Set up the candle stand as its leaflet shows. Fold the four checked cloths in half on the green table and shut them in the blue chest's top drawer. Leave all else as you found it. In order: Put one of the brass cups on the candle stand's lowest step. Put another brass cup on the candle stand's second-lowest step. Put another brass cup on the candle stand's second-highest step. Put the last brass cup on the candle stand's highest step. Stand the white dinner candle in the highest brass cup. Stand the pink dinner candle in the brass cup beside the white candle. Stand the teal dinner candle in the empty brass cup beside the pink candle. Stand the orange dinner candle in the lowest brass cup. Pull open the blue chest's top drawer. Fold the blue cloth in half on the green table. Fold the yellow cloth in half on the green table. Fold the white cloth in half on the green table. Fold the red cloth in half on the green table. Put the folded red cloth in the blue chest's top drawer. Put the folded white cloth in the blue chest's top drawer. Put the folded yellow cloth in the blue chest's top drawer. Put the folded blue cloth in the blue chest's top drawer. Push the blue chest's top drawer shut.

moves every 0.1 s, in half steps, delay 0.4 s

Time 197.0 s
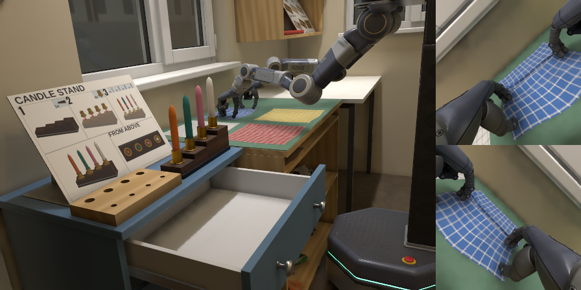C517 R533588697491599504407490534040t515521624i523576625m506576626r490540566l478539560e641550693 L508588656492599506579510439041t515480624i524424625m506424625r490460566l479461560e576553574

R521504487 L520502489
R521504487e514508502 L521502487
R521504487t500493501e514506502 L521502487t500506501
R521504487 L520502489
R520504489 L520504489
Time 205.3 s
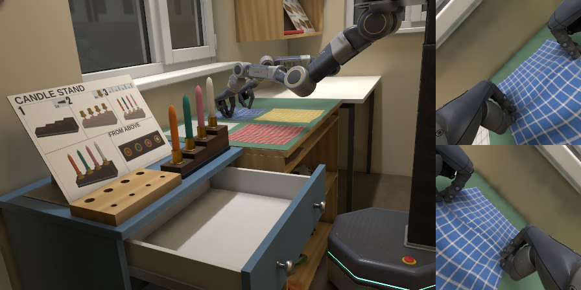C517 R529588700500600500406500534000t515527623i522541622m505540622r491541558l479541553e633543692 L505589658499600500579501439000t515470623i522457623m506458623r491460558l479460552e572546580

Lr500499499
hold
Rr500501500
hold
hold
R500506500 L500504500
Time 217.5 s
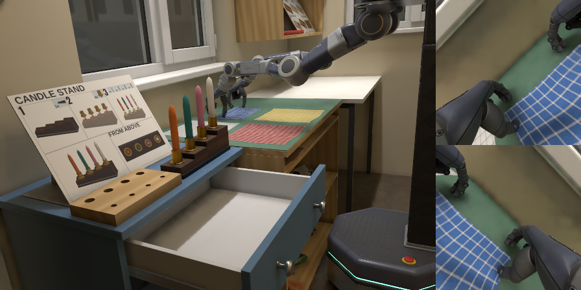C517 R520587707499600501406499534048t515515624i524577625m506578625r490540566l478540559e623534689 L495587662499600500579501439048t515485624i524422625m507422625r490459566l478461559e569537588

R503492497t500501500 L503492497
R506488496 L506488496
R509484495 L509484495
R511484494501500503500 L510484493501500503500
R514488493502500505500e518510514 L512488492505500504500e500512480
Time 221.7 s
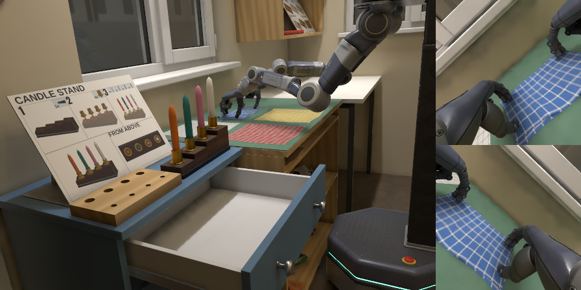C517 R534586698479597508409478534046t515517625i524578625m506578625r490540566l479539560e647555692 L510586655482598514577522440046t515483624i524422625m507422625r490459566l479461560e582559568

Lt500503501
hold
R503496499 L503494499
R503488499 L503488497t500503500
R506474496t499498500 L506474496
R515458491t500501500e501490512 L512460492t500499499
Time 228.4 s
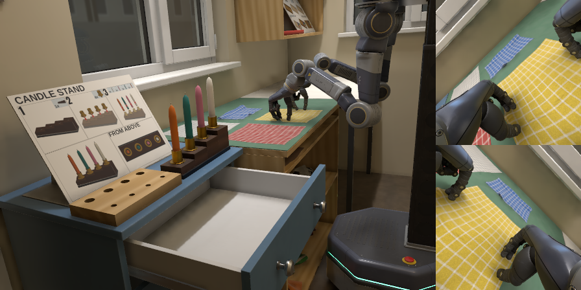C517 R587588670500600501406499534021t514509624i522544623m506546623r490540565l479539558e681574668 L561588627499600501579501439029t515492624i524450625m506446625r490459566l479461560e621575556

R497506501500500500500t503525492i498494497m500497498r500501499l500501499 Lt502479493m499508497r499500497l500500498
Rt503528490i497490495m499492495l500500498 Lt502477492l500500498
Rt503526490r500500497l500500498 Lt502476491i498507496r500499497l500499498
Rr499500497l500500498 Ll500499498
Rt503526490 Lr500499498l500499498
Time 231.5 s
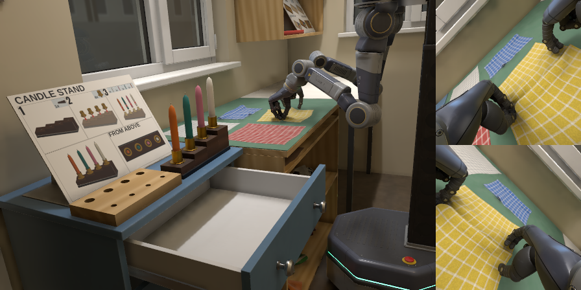C517 R583586670501600500406501534040t515519624i524574625m506574625r490541565l479540559e676572676 L561589628499600500579501439000t516468622i521459622m505460622r490457556l478458551e621575556

R495502502
R495502502501500503500
R495504502
R497506501
R500506500
hold
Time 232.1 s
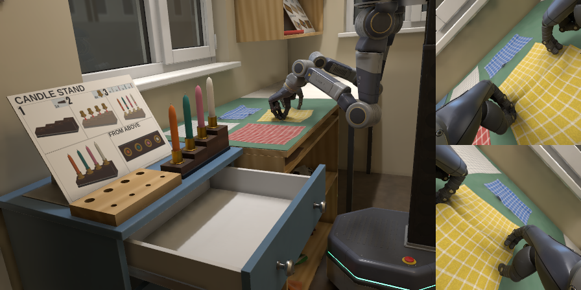C517 R583587671501600500406501534040t515519624i524574625m506574625r490540566l479539560e675572676 L561589628499600500579501439000t516468622i521459622m505460622r490457556l478458551e621575556

R500504500
R500504500
hold
Rt500504500i500497500m500496500
Rt500505500i500496500m500495500
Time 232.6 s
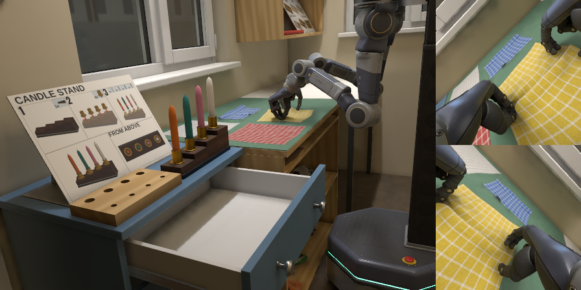C517 R582588671500600501406499534040t515519624i524574625m506574625r490540566l479539560e676572675 L561589628499600500579501439000t516468622i521459622m505460622r490457556l478458551e621575556

Ri500496500m500495500
Rt500505500i500496500m500495500
Rt500506500i500496500m500495500
Ri500496500m500495500
Rt500501499i500496500m500495500
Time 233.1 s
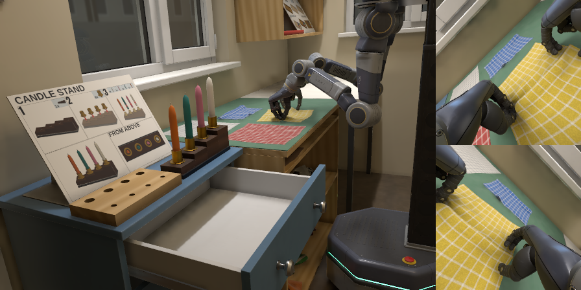C517 R582588671500600500406500534036t515520625i524571625m506570625r490540566l479539560e676572675 L561589627499600500579501439000t516468622i521459622m505460622r490457556l478458551e621575556

Rt500501499i500496500m500495500
Ri500496500m500495500
Ri500496500m500495500
Rt500502500i500496500m500495500
Ri500496500m500494500
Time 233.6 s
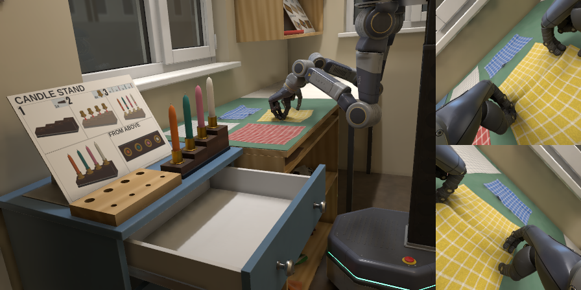C517 R582588671500600500406500534029t515520625i524565625m506562625r490540566l479539560e676572675 L561589627499600500579501439000t516468622i521459622m505460622r490457556l478458551e621575556

Ri500496500m500499499
Ri500495500m500500499
Ri500495500
Ri500495500
Ri500494500
Ri500493499
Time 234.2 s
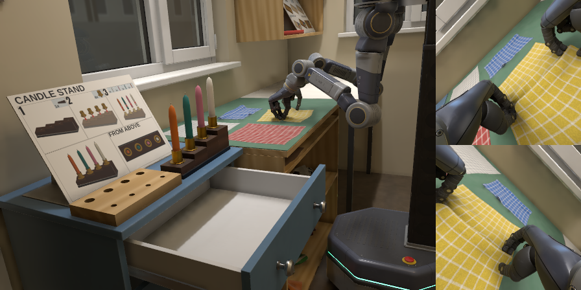C517 R582588671499600501406499534022t515521624i524557625m506557625r490540566l479539560e676572675 L561589628499600500579501439000t516468622i521459622m505460622r490457556l478458551e621575556

Rt500504500i499495499
Rt501515497i498493497m500494498r500500499l500501499
Rt502526493i496490495m499489495r500500497l501500497
Rt504533489i496488494m499486493l501500497
Ri497489495m499490495r500500497l501500497
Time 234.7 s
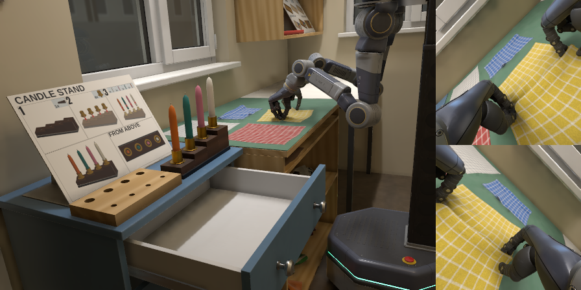C517 R582588671499600501406499534018t515521624i524550626m506558625r490540566l479539560e676572675 L561589628499600500579501439000t516468622i521459622m505460622r490457556l478458551e621575556

Rt503524490i496487494m500493497r500500497l501500497
R500502500t503524490i495486493m500493497
Rt504525490m499492497r500500497l500500498
R500502500t503526489m498491496l500500498
Rt503527489i494487494r499501497l500501498
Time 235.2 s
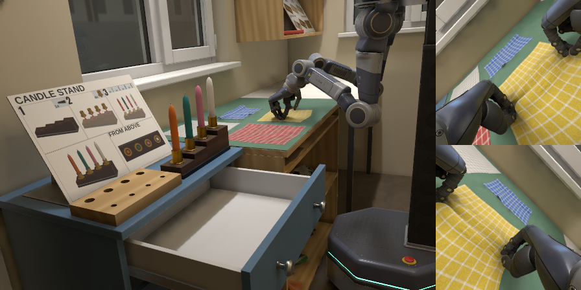C517 R582588671500600501406499534000t515535622i522546624m505547620r491540562l479539556e676572675 L561589628499600500579501439000t516468622i521459622m505460622r490457556l478458551e621575556

R498502499m499491496
Rl500501499
Rr500501499l500501499
R500504500t504528488m500491495
Rr500502499l500501499
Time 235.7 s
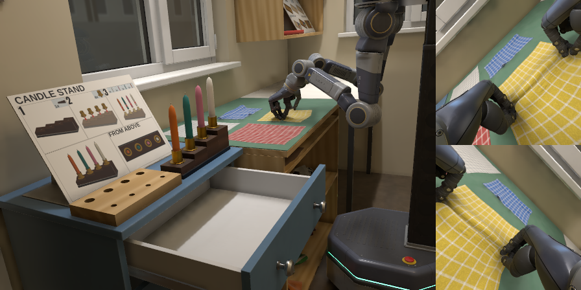C517 R582589671500600501406499534000t515536623i524545624m504545622r490540558l479540552e676572675 L561589627499600500579501439000t516468622i521459622m505460622r490457556l478458551e621575556

R499504502
hold
R497504501
Rr500501500
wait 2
R497504501
hold
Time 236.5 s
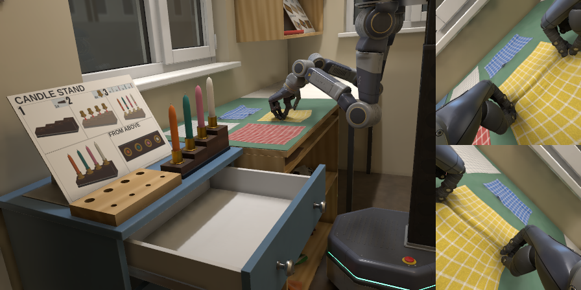C517 R582588671500600500406500534000t515536623i524546624m505544622r490542556l478542551e676572676 L561589627499600500579501439000t516468622i521459622m505460622r490457556l478458551e621575556

hold
R499502502 L503504499
R499500502 L501500498
R499498502 L500498500
R500494500 L502496501
L503492499
R503492499 L503490499
R504486500 L501486498
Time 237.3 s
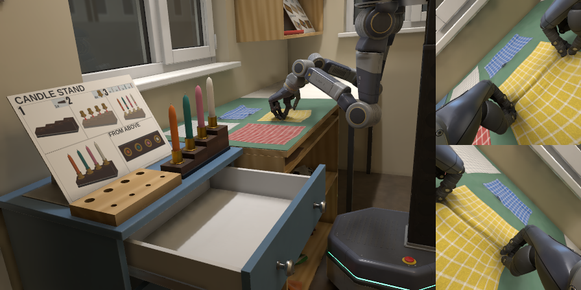C517 R581588671500600500406500534000t515536623i524546624m505544622r490543556l478542551e675572676 L561589627499600500579501439000t517468622i521459622m505460622r490457556l478458551e621575556

R504482500 L499482497
R505482498 L498482499
R505482498 L498482499
R505482498 L499482497e476496496
R505482498 L499480497
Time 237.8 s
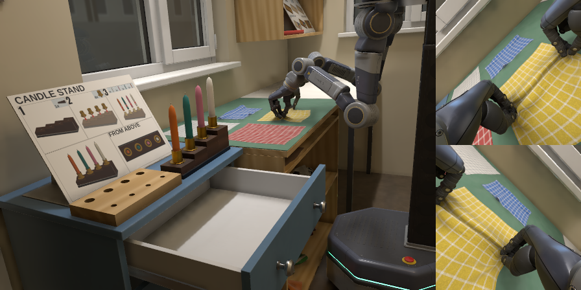C517 R581586672500600501406499534000t515536623i524546624m505545622r490543556l478542551e675571677 L561586627499600500579501439000t517468622i521459622m505460622r490457556l478458551e619575556

R504480500 L499480497
R504482500 L500482500
R503490499 L501490498
R503496499
hold
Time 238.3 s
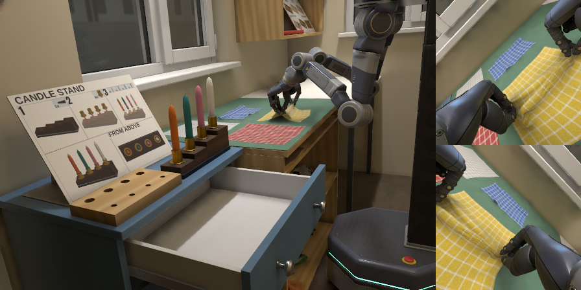C517 R582582671500600501406499534000t515536623i524546624m505545622r490543556l478542551e673570679 L560581627499600500579501439000t517467622i521459622m505459622r490457556l478458551e614574556

hold
hold
hold
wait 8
R501496498 L500494500
R503490499 L500490500
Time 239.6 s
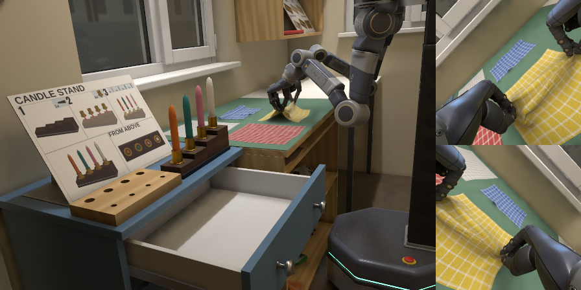C517 R583579672500600501406500534000t515536623i524546624m505545622r490543556l478542551e672570680 L560579627499600500579501439000t517467622i521459622m505460622r490457556l478458551e612574556

R503480499 L501482498
R503472499e486488522 L502472496
R504466500e480484526 L501464498
R505462498e476484524 L503462499t501478491
R505460498e475484522 L503462497
R508460497e476484520 L504462495
R511462496e476484520 L506460496
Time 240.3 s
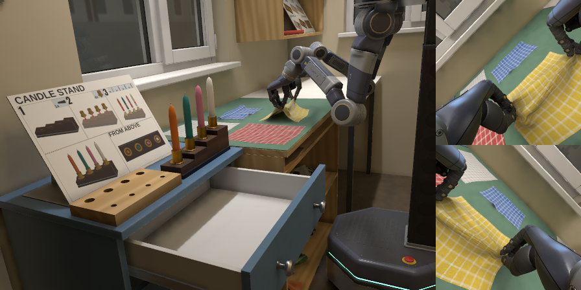C517 R583575671500600501406499534000t515536623i524546624m505545622r490543556l478542551e670568683 L560575627499600500579501439000t517467622i521459622m505460622r490457556l478458551e608573556

R511462496 L507460494
R512462492 L510462493
R514462493 L512464492
R514466493 L512468492
R511472494 L511472494
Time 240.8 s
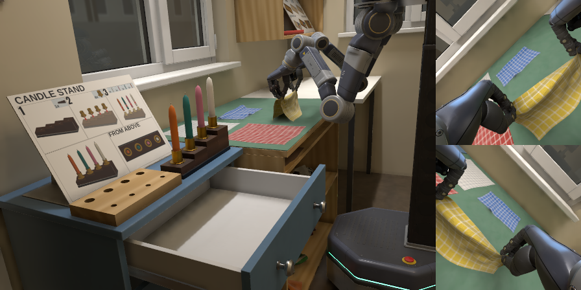C517 R585565671499600501406499534000t515536623i524546624m505545622r490543556l478542551e663564689 L560565626499600500579501439000t517467622i521458622m505460622r490457556l478458551e598569559

R509480495 L507480494
R506490496 L504488495
R503494497 L503494497
hold
hold
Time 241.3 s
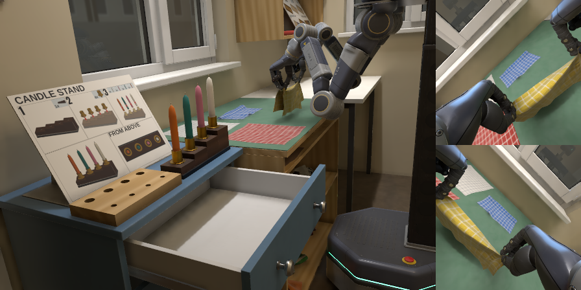C517 R588556669499600501406499534000t515536623i524546624m505545622r490543556l478542551e657560692 L563556625499600500579501439000t517467622i521458622m505460622r490457556l478458551e591566562

R502500501
hold
hold
hold
hold
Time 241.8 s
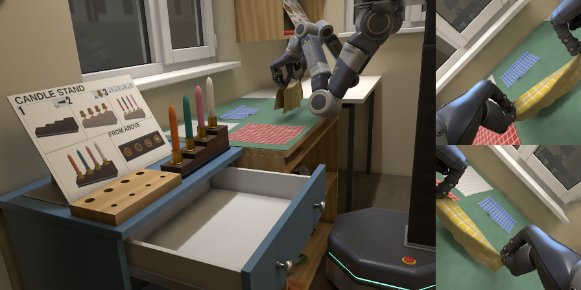C517 R588554669500600501406499534000t515536623i524546624m505545622r490543556l478542551e656559693 L563554624499600500579501439000t517467622i521458622m505460622r490457556l478458551e590565562

hold
hold
hold
hold
hold
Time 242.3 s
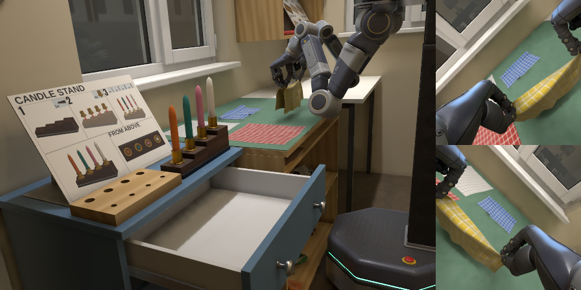C517 R588554669500600501406500534000t515536623i524546624m505545622r490543556l478542551e656559693 L563554624499600500579501439000t517467622i521458622m505460622r490457556l478458551e590565562

hold
hold
hold
B497500500
B486500500
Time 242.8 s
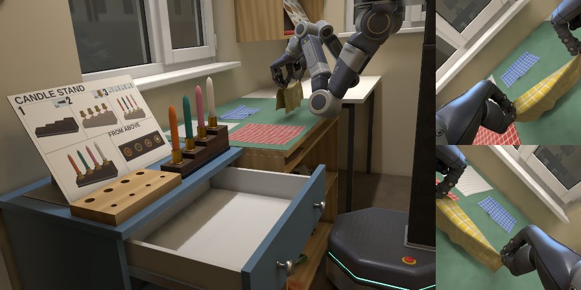C517 R588554669500600501406500534000t515536623i524546624m505545622r490543556l478542551e656559693 L563554624499600500579501439000t517467622i521458622m505460622r490457556l478458551e590565562

B471500500
B460500501
B458500501
B466500500
B482500500
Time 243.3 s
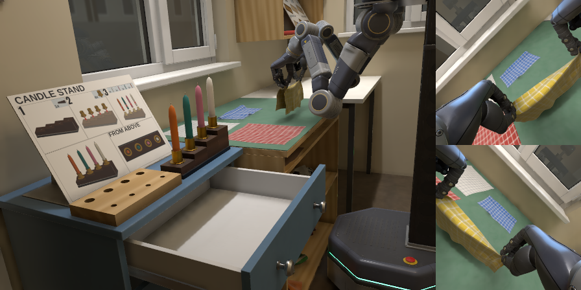C517 R589555669500600500406500534000t515536623i524546624m505545622r490543556l478542551e658559691 L564555624500600500579500439000t517467622i521458622m505460622r490457556l478458551e592565561

hold
hold
hold
hold
hold
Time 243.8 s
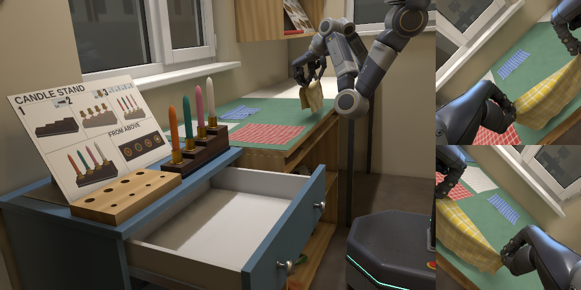C517 R608554658499600501406499534000t515536623i524546624m505545622r490543556l478542551e674559683 L583553613499600501579501439000t517467622i521458622m505460622r490457556l478458551e608565552

hold
hold
hold
hold
hold
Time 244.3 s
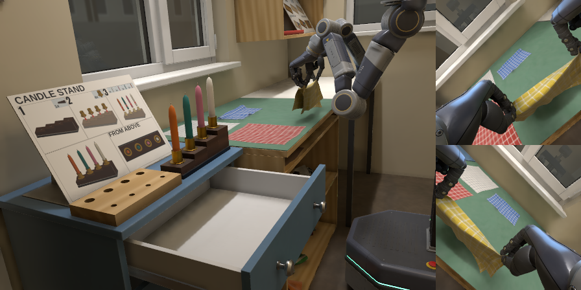C517 R606554659500600501406499534000t515536623i524546624m505545622r490543556l478542551e674559683 L581554614499600500579501439000t517467622i521458622m505460622r490457556l478458551e607565552

hold
R503502499 L501504498
R500508500 L500508500
R499516502 L500516500
R497524501 L497524501
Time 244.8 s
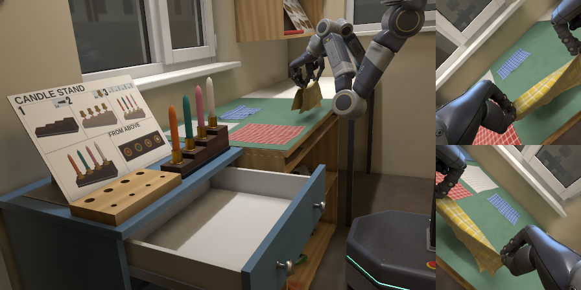C517 R606554659500600501406500534000t515536623i524546624m505545622r490543556l478542551e674559683 L581554614499600500579501439000t517467622i521458622m505460622r490457556l478458551e608565552

R494530504 L494530504
R490532507499500502500 L489530506
R484530511 L483530508
R480526511 L480526511
R475518513 L477518514
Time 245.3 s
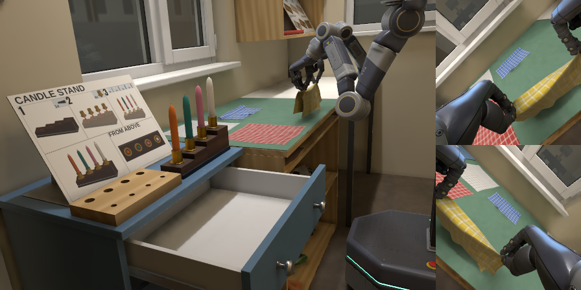C517 R605558660500600501406500534000t515536623i524546624m505545622r490543556l478542551e677561681 L580558615499600500579500439000t517467622i521458622m505460622r490457556l478458551e611567551

R471512516 L472512514
R470508518 L469508515502502501500
R470506518 L470506518
R471506516 L470506518
R471506516 L469508515
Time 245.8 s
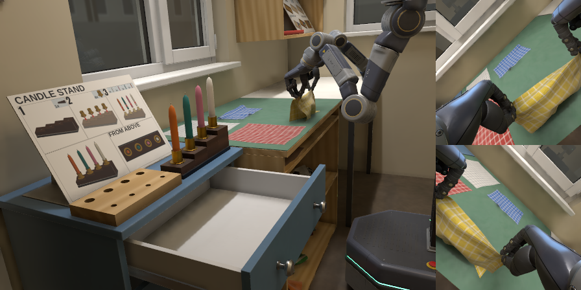C517 R600566662499600500406499534000t515536623i524546624m505545622r490543556l478542551e680564679 L575565618499600500579500439000t517467622i521458622m505460622r490457556l478458551e615569550

R470508518e487488514 L469510515
R471512516e489488510 L471512516
R474514515e491492505 L473514517
R474516515 L474516515
R474518515 L475516513
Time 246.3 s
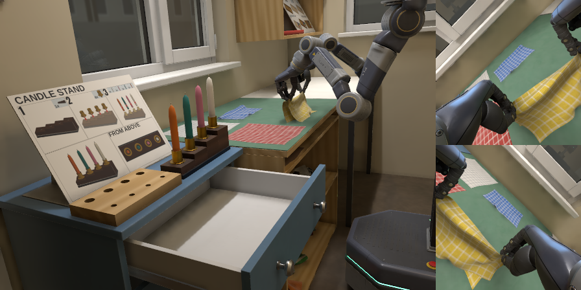C517 R591568667499600500406499534000t515536623i524546624m505545622r490543556l478542551e677562681 L566568622500600500579501438000t517467622i521458622m505460622r490457556l478458551e611567551

R474518515 L472516514
R474516515 L472516514
R474516515 L474516515
R474516515 L474516515
R474518515 L474518515
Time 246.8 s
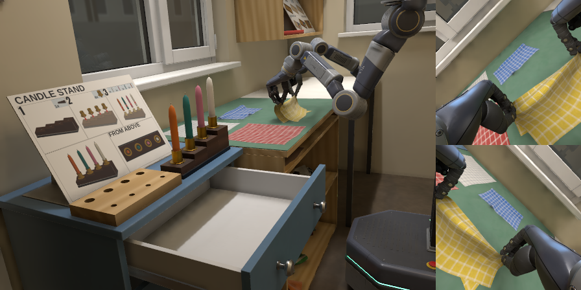C517 R583573672499600500406499534000t515536623i524546624m505545622r490543556l478542551e674560682 L558572627499600500579501438000t517467622i521458622m505460622r490457556l478458551e608565552

R474518515 L475520513
R474518515 L475520513
R477520514 L475518513e483488504
R477520514 L475518513
R474518515 L475520513
